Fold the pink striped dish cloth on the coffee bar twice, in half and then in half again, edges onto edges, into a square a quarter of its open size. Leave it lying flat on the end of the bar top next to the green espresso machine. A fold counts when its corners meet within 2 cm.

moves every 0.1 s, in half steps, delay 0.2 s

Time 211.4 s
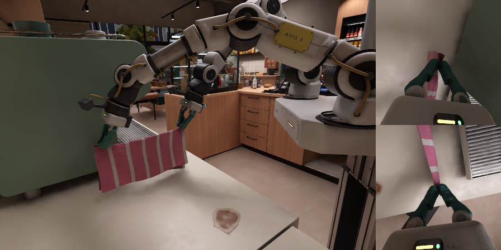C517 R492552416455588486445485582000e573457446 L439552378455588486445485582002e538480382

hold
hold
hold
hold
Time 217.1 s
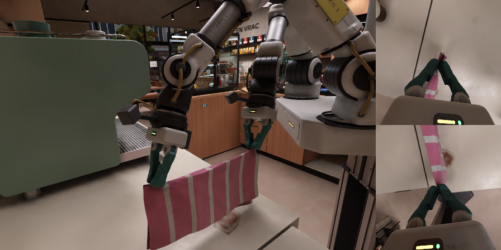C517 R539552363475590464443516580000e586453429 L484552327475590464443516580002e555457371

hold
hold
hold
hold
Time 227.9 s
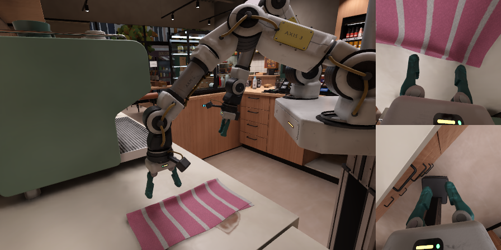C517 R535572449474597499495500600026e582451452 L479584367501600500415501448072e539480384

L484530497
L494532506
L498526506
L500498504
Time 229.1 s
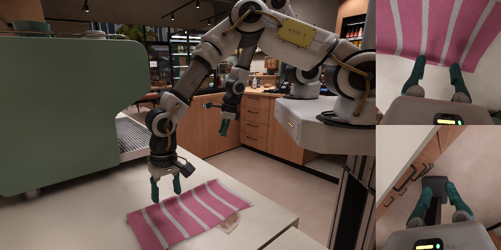C517 R535572449475597499495500600026e582451452 L486584363499600500414500449048e539478381

L550500494
L526500496
L510500499
hold
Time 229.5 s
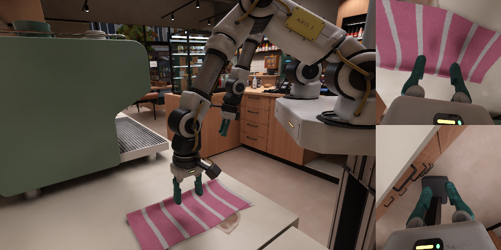C517 R535572449474597499495500600026e582451452 L499584361500600500413500451048e543471380

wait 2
L502500500
L502504498500502500500
L502508498
L502510498
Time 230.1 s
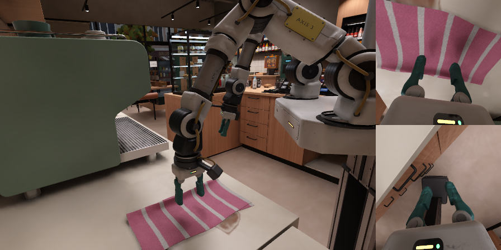C517 R535572449474597499495500600026e582451452 L499585361501600500413500451048e543470380

L502510498
L502510498500502502500
L502508498
L504510498500502500500
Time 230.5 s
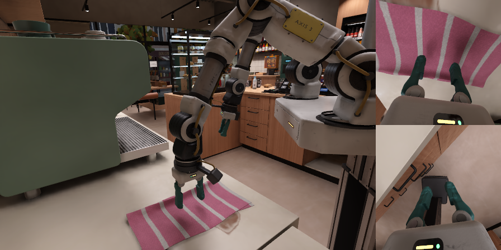C517 R535572449474597499495500600026e582451452 L499587360501600500412501452048e542472379

L504510498
L502510498500502500500
L502508498
L502508498
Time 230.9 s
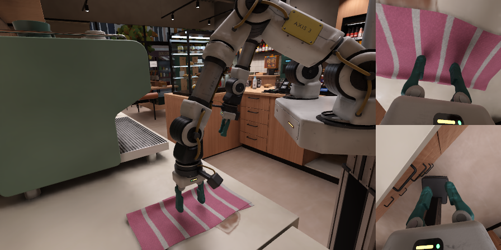C517 R535572449474597499495500600026e582451452 L499589360501600500412501453048e541473379

L502508500
L502506500
L502506500
L502504500
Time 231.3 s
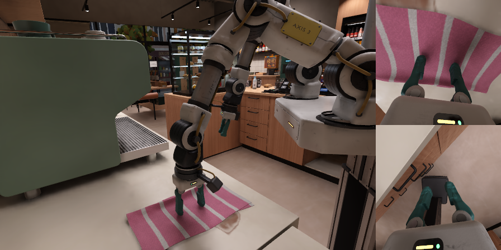C517 R535572449474597499495500600026e582451452 L499591359500600500411500454048e540475378

L502504500
L502504500
L502498500
hold
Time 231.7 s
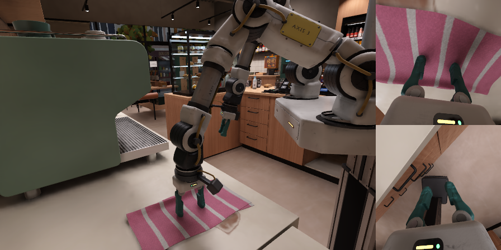C517 R535572449474597499495500600026e582451452 L499592359500600500411500454048e539475378

hold
hold
hold
hold
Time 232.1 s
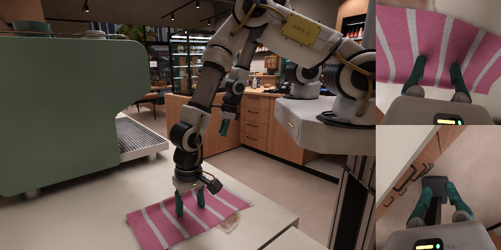C517 R535572449474597499495500600026e582451452 L499592359500600500411500454048e539475378

L502500500
L502502502500500500490
L502502502498500498490
L502502500496500498490
L502502500494502498500
L502502500494502496490
L502502500494500496490
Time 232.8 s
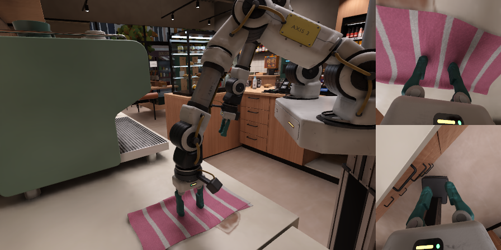C517 R535572449474597499495500600026e582451452 L499592359501600498411500454038e539476379

L502502500496500496490
L504502500496500496490
L504502500494500496490
L502502502494500498490
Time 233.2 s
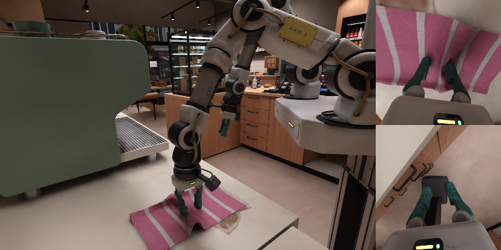C517 R535572449474597499495500600026e582451452 L499592359503600495411500454024e540477382

L502502502494500498491
L502500500496500498495
hold
hold
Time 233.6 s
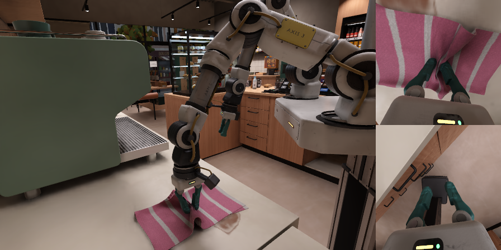C517 R535572449474597499495500600026e582451452 L499592359505599491411500454005e540478384

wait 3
L496482498
L490462497
L478448498
L470442496
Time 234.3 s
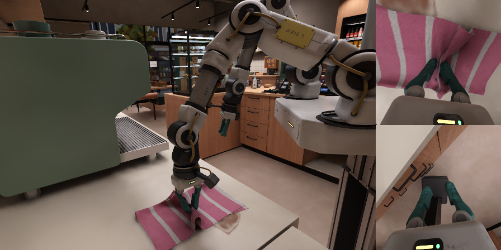C517 R535572449474597499495500600026e582451452 L499592359505599490411500454004e540478385

L457436493498500504500
L445432490496500506500
L437432488497500508500
L435434491497500508500
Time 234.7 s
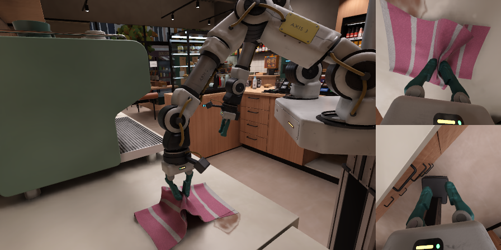C517 R535572449474597499495500600026e582451452 L492580358504599490411499454004e543474385

L439434490497500508500
L443434490497502510500
L449436490499502512500
L457440491499502514500
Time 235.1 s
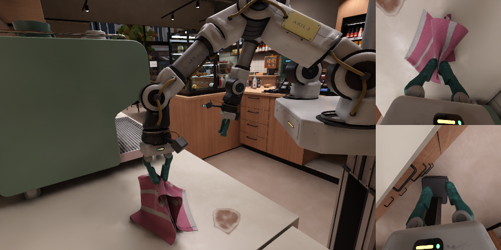C517 R535572449474597499495500600026e582451452 L479567356499599488411493454004e543473384

L466450494501500514500
L474460496501500512500
L486476499
hold
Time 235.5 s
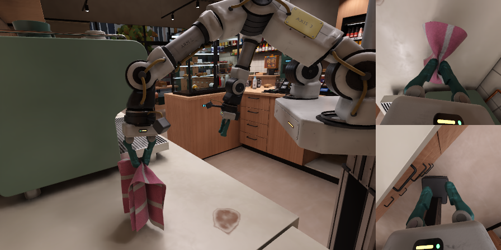C517 R535572449474597499495500600026e582451452 L470555355490599487412485455003e544471382

hold
hold
hold
hold
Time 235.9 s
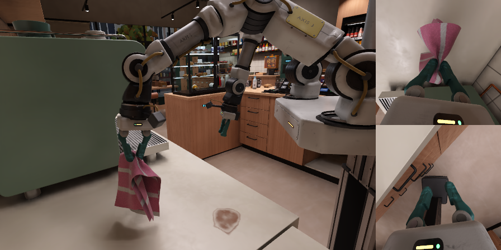C517 R535572449474597499495500600026e582451452 L468553354488598488412483455003e544470382

L504500500
hold
hold
hold
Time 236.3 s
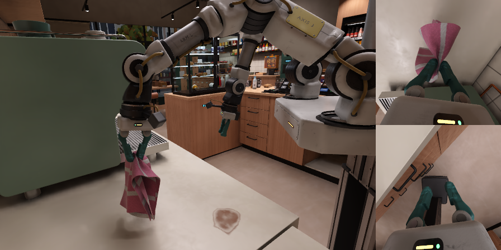C517 R535572449474597499495500600026e582451452 L468553354488598488412483455003e544470382

hold
hold
hold
hold
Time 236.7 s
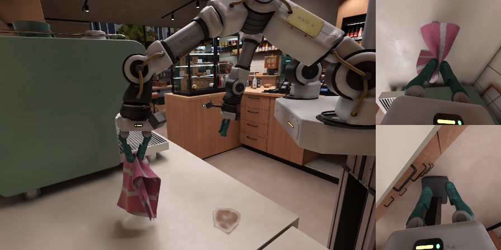C517 R535572449474597499495500600026e582451452 L468553354488598488412483455003e544470382

hold
hold
hold
hold
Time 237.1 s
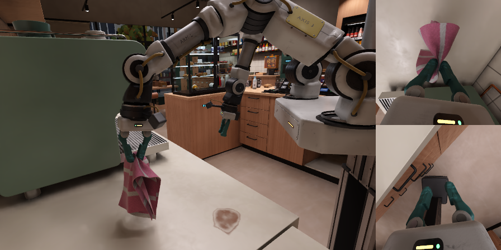C517 R535572449474597499495500600026e582451452 L468553354488598488412483455003e544470382

hold
hold
hold
hold
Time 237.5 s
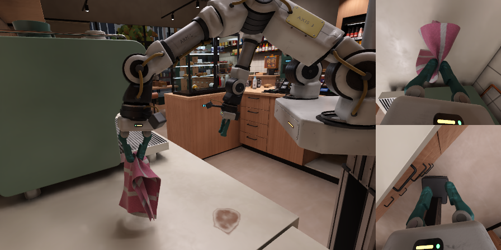C517 R535572449474597499495500600026e582451452 L468553354488598488412483455003e544470382

hold
hold
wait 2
L519510509498500500500
L537524519496500498500
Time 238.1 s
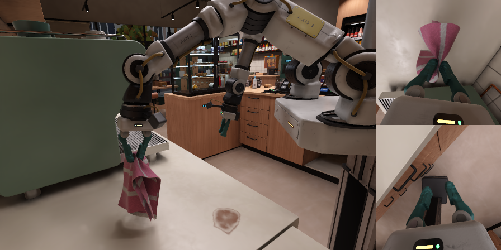C517 R535572449474597499495500600026e582451452 L468553354488598488412483455003e544470382

L552534526494500498500
L556538530494500498500
L558542530494500502500
L558546530492500507500
